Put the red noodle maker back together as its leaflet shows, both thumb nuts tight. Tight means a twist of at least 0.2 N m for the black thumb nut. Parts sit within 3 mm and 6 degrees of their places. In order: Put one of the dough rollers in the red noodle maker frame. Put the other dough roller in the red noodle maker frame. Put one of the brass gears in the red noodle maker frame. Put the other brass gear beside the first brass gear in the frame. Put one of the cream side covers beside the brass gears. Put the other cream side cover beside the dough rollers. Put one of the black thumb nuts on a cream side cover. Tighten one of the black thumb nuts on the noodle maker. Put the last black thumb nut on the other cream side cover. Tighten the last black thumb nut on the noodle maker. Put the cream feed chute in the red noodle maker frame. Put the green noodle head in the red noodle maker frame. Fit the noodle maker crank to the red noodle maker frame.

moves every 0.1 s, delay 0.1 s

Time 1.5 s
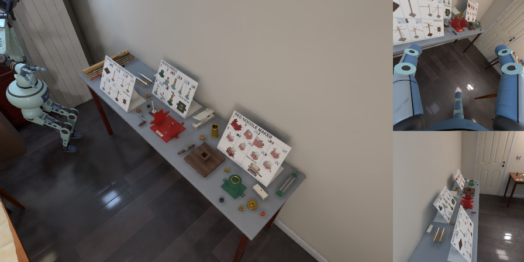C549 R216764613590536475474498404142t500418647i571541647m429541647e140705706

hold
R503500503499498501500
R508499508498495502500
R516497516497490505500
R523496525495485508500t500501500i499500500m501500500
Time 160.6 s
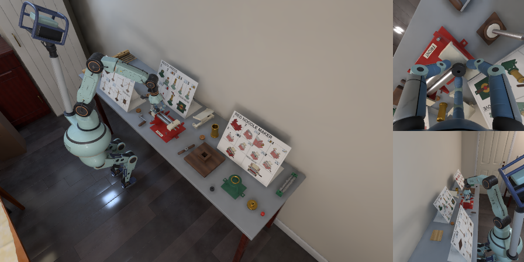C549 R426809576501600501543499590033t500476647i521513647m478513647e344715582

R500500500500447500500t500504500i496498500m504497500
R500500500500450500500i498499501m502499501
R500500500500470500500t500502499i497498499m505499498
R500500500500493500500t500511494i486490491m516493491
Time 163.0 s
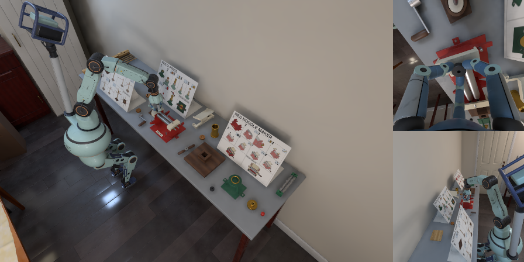C549 R426809575500600500599500489021t500482645i519506645m487512644e345716582

hold
Rt501513493i478494488m515485489
Rt500504498i492499497m505494497
Rt500499500i501500500m499501500
Rt500497500i502502500m497501500
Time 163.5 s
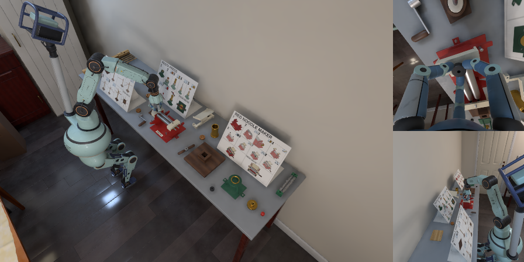C549 R426809575500600500599500489022t500481645i519506645m487512645e345716582

Rt500495500i504503500m495502500
Rt500493501i505507501m492502501
Rt500493501i504506501m491501501
Ri502505501
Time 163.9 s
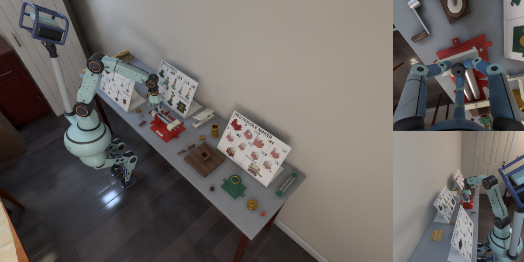C549 R426809576500600500599500489032t500476645i523509645m482514645e345716582

Rt500498501i501503501m496500501
hold
hold
R500497500
R500492499501500500500
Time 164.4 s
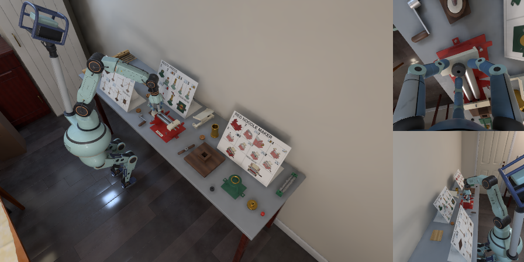C549 R426809576500600500599500489042t500471647i525514646m475515646e345716582

R500487496501498498500
R501484492501495496500t500499500
R502484486501490493500i501501500
R504486480501484488500
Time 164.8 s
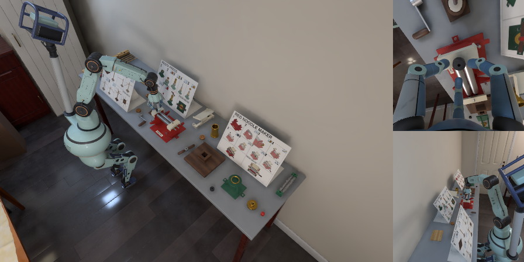C549 R427803573505600501600496494042t500471647i525514646m475515646e340713581

R505490475498478484500
R505492471495473481500
R505493470490472481500
R505493470486473481500
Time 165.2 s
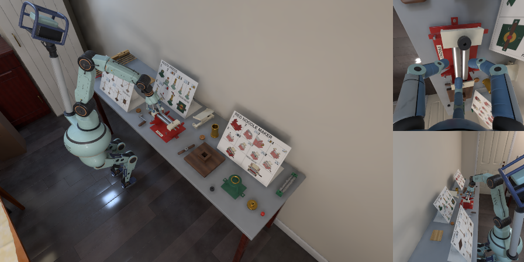C549 R430799561529596503591472529043t500471647i526515646m475515646e331709580

R505494471484476483500
R504494473484482487500
R503496479487488491500
R502497485491492494500
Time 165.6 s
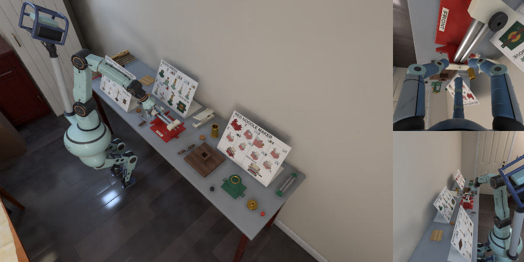C549 R432796550548587496571464561043t500471647i526515646m475515646e326708580

R501498493495496497500
hold
hold
hold
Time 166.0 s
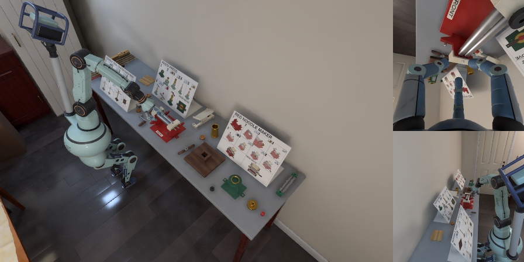C549 R433795546554584492564466569043t500471647i526515646m475515646e325707580

B500499500
B499496500
B499493500
B498490500
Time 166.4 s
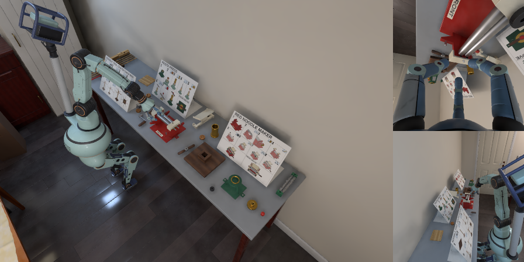C549 R434795545554584492564466569043t500471647i526515646m475515646e326707579

B498488500
B497486500
B496483500
B496480501
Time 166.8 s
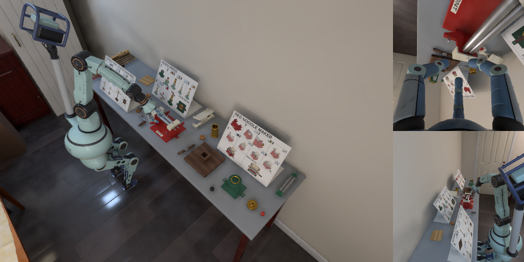C549 R436795540554584492564466569043t500471647i526515646m475515646e328707575

B496478501
B495476500
B495474500
B495471500
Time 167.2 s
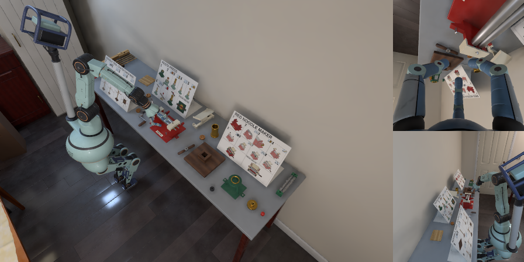C549 R442795532554584492564466569043t500471647i526515646m475515646e333707567

B494470501
B494469501
B493467500
B493465500
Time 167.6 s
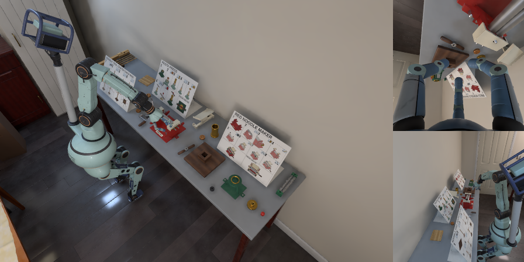C549 R451795519554584492564466569043t500471647i526515646m475515646e342707552

B493463501
B493464501
B493463500
B492462500
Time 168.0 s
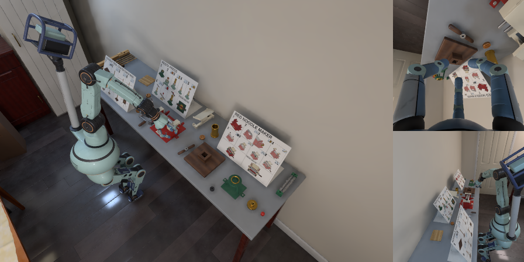C549 R459795507554584492564466569043t500471647i526515646m475515646e349707542

B492461501
B492460501
B493461500
B493460500
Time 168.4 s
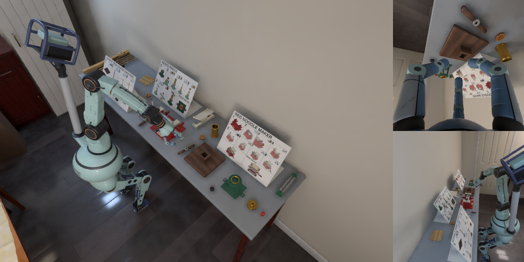C549 R470795491554584492564466569043t500471647i526515646m475515646e361707524

B492461501
B492462501
B492462500
B493463500
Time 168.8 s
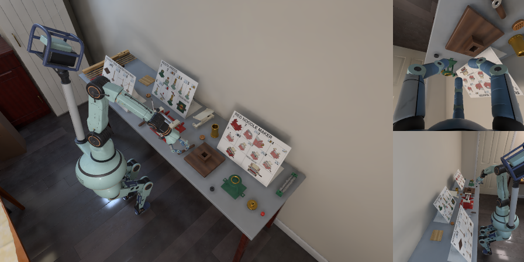C549 R478795478554584493563466569043t500471647i526515646m475515646e368707513

B493464501
B493465501
B494468500
B494468500
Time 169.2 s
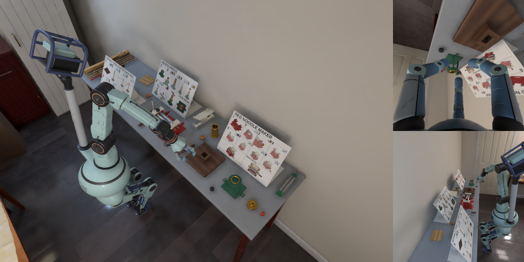C549 R487795465554584493563466569043t500471647i526515646m475515646e377707499

B494470501
B494472501
B495474500
B496477500
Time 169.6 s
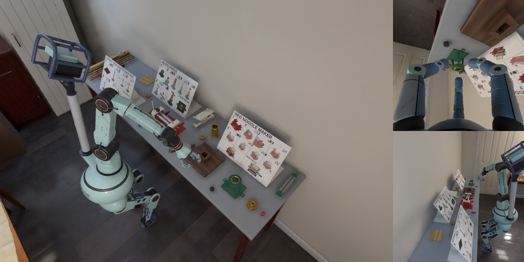C549 R495795452554584493563466569043t500471647i526515646m475515646e387707485

B496479500
B496481500
B497483500
R500500500 B497485500
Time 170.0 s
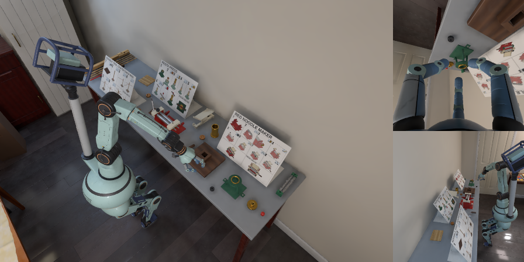C549 R499795446554584493563466569043t500471647i526515646m475515646e390707480

B498488500
B498491501
B499494501
B499497500
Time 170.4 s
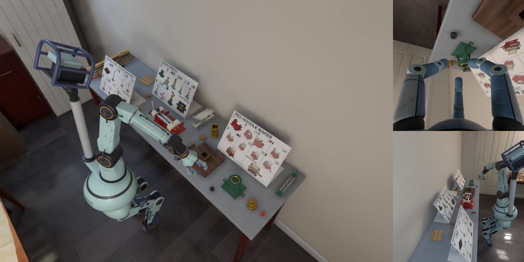C549 R502795442554584493563466570043t500471647i526515646m475515646e394707475

hold
hold
hold
hold
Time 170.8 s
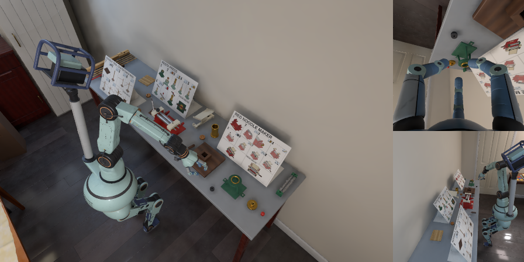C549 R502795442554584493563466570043t500471647i526515646m475515646e394707474

R504506499501500503500
R509513498502499506500
R516522497503499511500
R520529496504499516500
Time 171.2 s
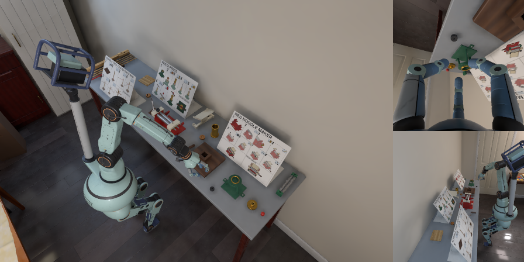C549 R505799441548588495565468569043t500471647i526515646m475515646e398708473

R523535494505499520500
R523537493504499521500
R521536494501499519500
R520534494500500517500
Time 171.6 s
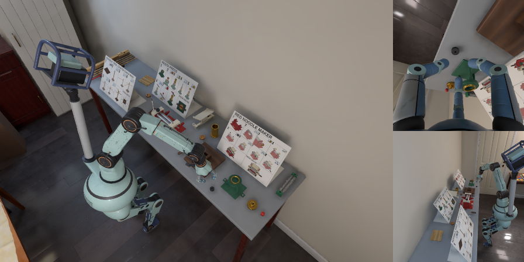C549 R514815439520598501571485569043t500471647i526515646m475515647e421719465

R516527495500500513500
R512521496499500509500
R508515498499500505500
R504508500499500502500
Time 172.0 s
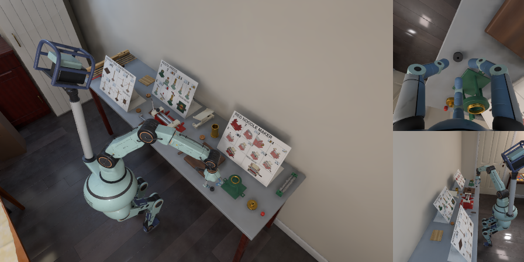C549 R520826437501600500572499569043t500471647i526515646m475515647e438735459

R502503500500500501500
hold
hold
hold
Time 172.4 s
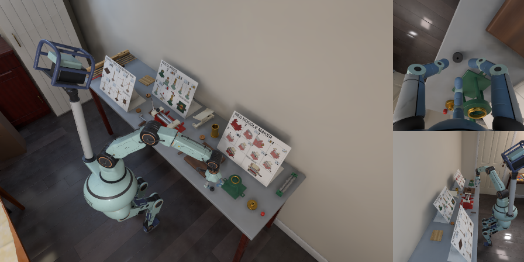C549 R521827437500600500572500569043t500471647i526515646m475515647e441738459

R500504500
R500508500
R500512500
R500516500
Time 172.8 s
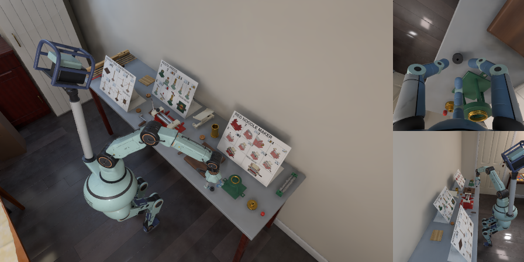C549 R520830437500600500572500569043t500471647i526515646m475515647e441738459

R499519500
R499521500
R500517500
R500513500
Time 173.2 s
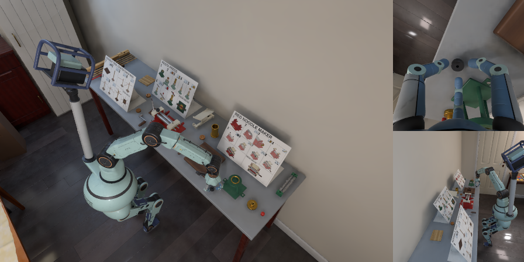C549 R520838437500600500572500569043t500471647i526515646m475515647e443741458

R500508501
R500505501
R500502500
hold
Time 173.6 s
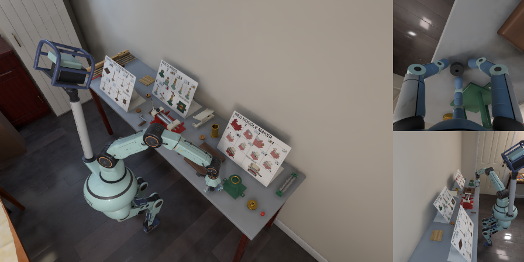C549 R520841437500600500572500569043t500471647i526515646m475515646e444742458

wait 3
R499500499
Rt500506500i495497500m505497500
Rt500512500i490494500m510494500
Rt500512500i490494500m510494500
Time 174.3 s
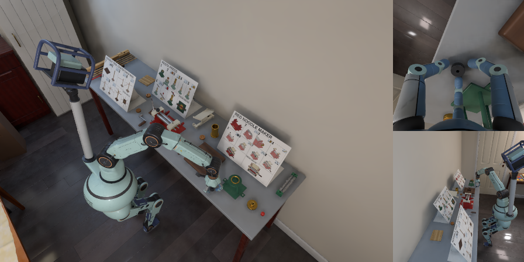C549 R520841437500600500572500569034t500476647i522513647m478513647e444742458

Rt500502499i498499499m502498499
Rt500505498i494496497m506496497
Rt500506497i492495496m509495496
R500499500
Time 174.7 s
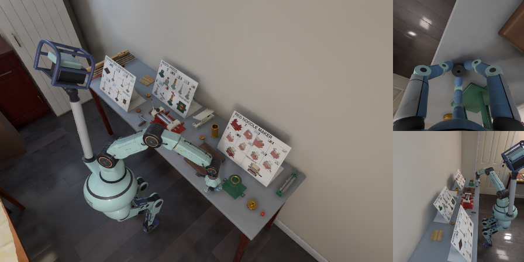C549 R520841437500600500572500569024t500481646i518510646m483510646e444742458

R500496500m508496497
R499492501499499500500
R497485505499495500500
R494477510500491500500
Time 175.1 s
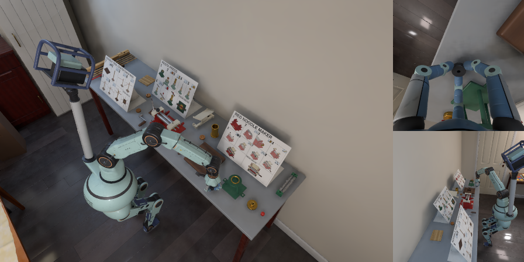C549 R520839437500600499571501570023t500481646i518510646m483510646e443741459

R489471519499485500500
R485468528499480500500
R480468537499476501500
R475471542499473502500
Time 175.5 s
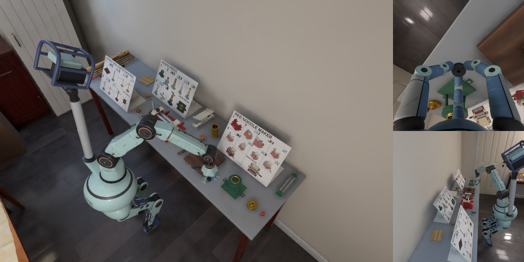C549 R514826447501600498551501586023t500481646i518510646m483510646e436732464

R473474545499472502500
R472476548500472502500
R471478549500472502500
R471479549500471501500
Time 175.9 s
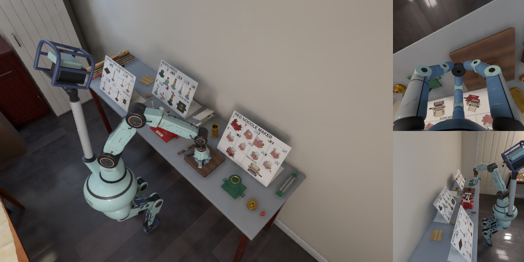C549 R502815468500600497510503599023t500481646i518510646m483510646e423721474

R471481548501471501500
R471482549501470501500
R471483550500469501500i492497497m507495497
R470484551500468501500
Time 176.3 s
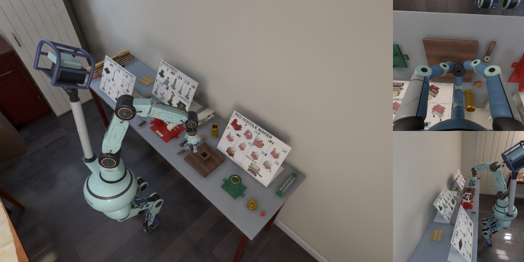C549 R489806489501600497465503594023t500481646i518510646m483510646e409714481

R470485550501468500500
R471487550502468500500
R471488550502467500500
R471489550501466500500
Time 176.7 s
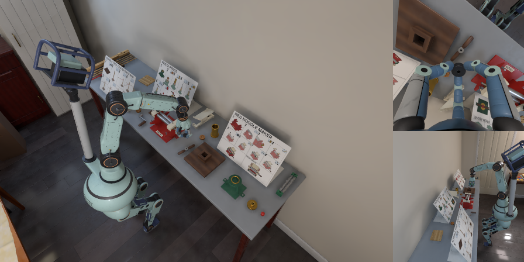C549 R476800511503600499425503566023t500481646i517510646m483509646e397710484

R471491550501466500500
R472494548501466501500
R474499544500466502500
R477503540500468502500
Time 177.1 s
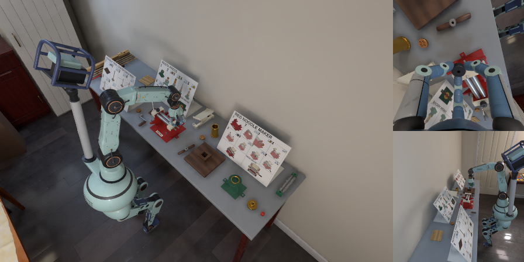C549 R463796533504600501402503519023t500481646i517510646m483509646e391708486

R482506533500473502500i494496497m509496496
R486508525499478502500
R492508515499486502500
R496506507500492501500
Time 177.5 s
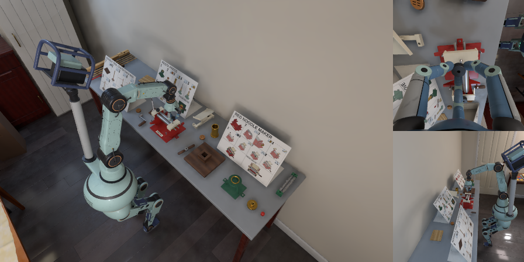C549 R455799546501600500402501480023t500481646i517510646m483509646e393709490

R499503502
hold
R500500500
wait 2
R500500500500500501500
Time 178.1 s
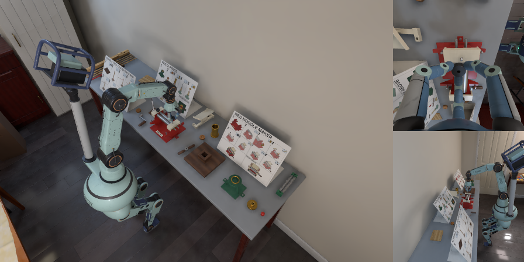C549 R455800547501600500403501476023t500481646i517510646m483510646e393710491

R500501500
R500502500
R499503499501500500500
R499504498
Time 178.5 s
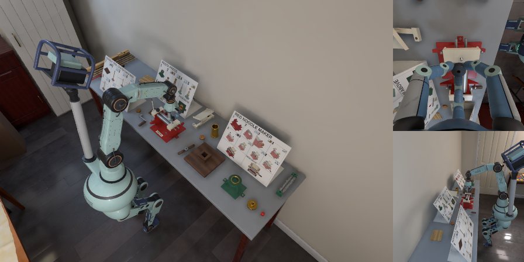C549 R455800547500600500403500476023t500481646i517510646m483510646e394710491

R499505498501500501500
R499505498
R499505498501499501500
R499505498
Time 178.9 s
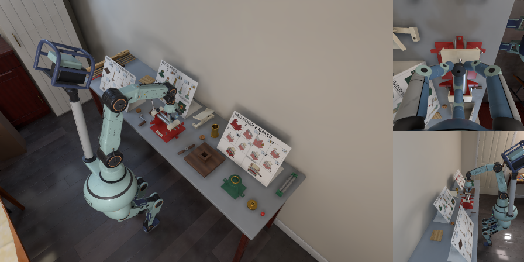C549 R454802546499600501403499476023t500481646i517510646m483510646e394710491

R499505499
R500505499
R500505499
R500505500
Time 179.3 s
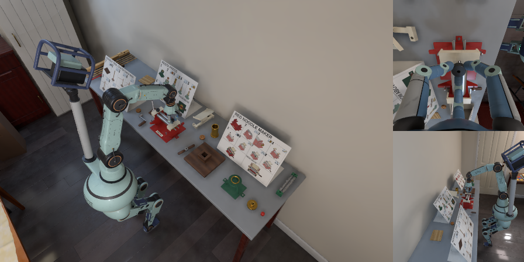C549 R454805545498600502403499475023t500481646i517510646m483510646e394710491

R499505500
R500505500499500500500
R500503501
R500502501499500500500
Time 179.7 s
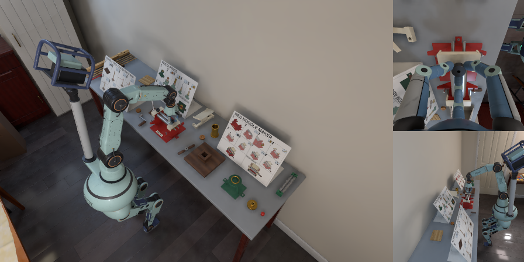C549 R454807545498600502403499475023t500481646i517510646m483510646e395710491

hold
R500501500
hold
hold
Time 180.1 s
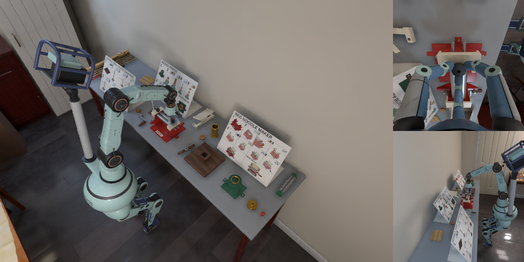C549 R454808546498600501403498475023t500481646i518510646m484510646e395711492

hold
R500500500500522500500t500507497i491495496m510495495
R500500500500545500500i490495496m510494495
R500500500499553500500t500508497
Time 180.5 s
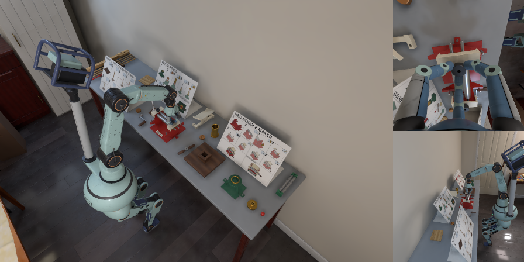C549 R454808545498600501400498508023t500481646i518509646m484510646e395711491

R500500500499553500500
R499500501500552500500
R499500500500552500500
R500500500499552500500
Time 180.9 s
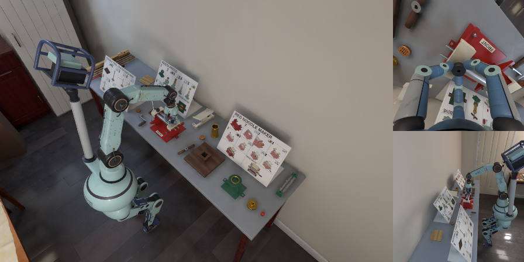C549 R454808545499600501429498571023t500481646i518509646m484510646e395711491

R500500501499553500500
R499500501500553500500
R499500501500552500500
R500500501500552500500
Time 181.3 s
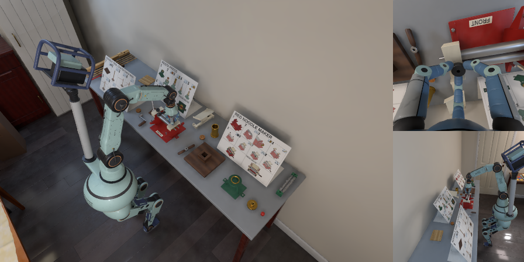C549 R454808545499600501502499600022t500481646i517509646m484509646e395711491

R500500501500553500500
R500500501500552500500
R500500501500553500500
R500500501500553499500
